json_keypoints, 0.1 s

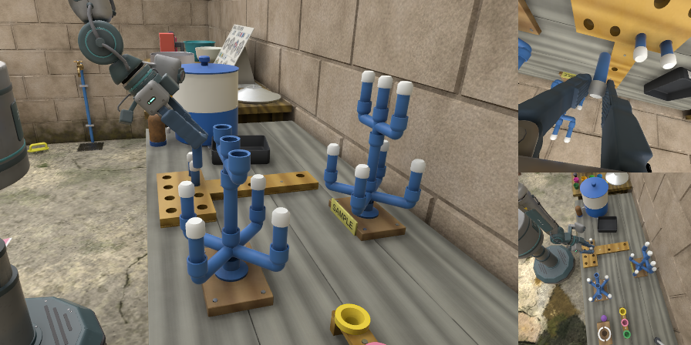R 453 -425 154, 60 -29 -74, 44 90 0, 22. Camera 101 -1097 401, 56 73 -40, 80 -60 2
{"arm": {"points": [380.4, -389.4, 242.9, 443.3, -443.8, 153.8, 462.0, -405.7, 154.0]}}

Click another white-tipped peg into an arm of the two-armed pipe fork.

{"arm": {"points": [377.9, -400.3, 281.8, 444.0, -447.1, 192.7, 453.5, -429.5, 192.8]}}
